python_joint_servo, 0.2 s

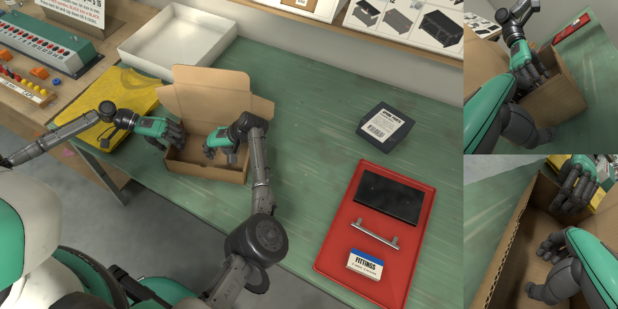R joints 69 7 -65 46 92 -71 -72, 561 30 17, 0 0 -100, -14 99 0, 45, tips 16 16 124, 21 76 125, 5 76 125, -13 77 121, -27 79 109. L joints 31 49 -35 86 114 -54 -75, 510 172 36, 15 -43 -89, -30 84 -45, 42, tips 15 -18 125, 21 -76 126, 4 -74 125, -12 -75 121, -27 -82 110. Torso joints 260. Base. Camera 141 -317 838, 45 33 -83, 51 -86 -6
right.servo_j([1.202, 0.129, -1.137, 0.797, 1.603, -1.233, -1.263])
right.gripper.move(0.045)
right.move_thumb(0.016, 0.016, 0.124)
right.move_index(0.021, 0.076, 0.125)
right.move_middle(0.005, 0.076, 0.125)
right.move_ring(-0.013, 0.077, 0.121)
right.move_little(-0.027, 0.079, 0.109)
left.servo_j([0.545, 0.853, -0.603, 1.502, 1.997, -0.946, -1.314])
left.gripper.move(0.042)
left.move_thumb(0.015, -0.018, 0.125)
left.move_index(0.021, -0.076, 0.126)
left.move_middle(0.004, -0.074, 0.125)
left.move_ring(-0.012, -0.075, 0.121)
left.move_little(-0.027, -0.082, 0.110)
torso.move(0.260)
base.move(0.000, 0.000, 0.000)

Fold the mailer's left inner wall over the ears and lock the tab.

right.servo_j([1.190, 0.120, -1.139, 0.767, 1.600, -1.221, -1.281])
right.move_thumb(0.019, 0.016, 0.124)
right.move_index(0.020, 0.075, 0.125)
right.move_middle(0.004, 0.077, 0.126)
right.move_ring(-0.012, 0.077, 0.121)
right.move_little(-0.028, 0.079, 0.109)
left.servo_j([0.558, 0.863, -0.598, 1.519, 1.993, -0.950, -1.281])
left.gripper.move(0.041)
left.move_thumb(0.014, -0.019, 0.125)
left.move_index(0.021, -0.076, 0.125)
left.move_middle(0.004, -0.073, 0.125)
left.move_little(-0.028, -0.081, 0.110)
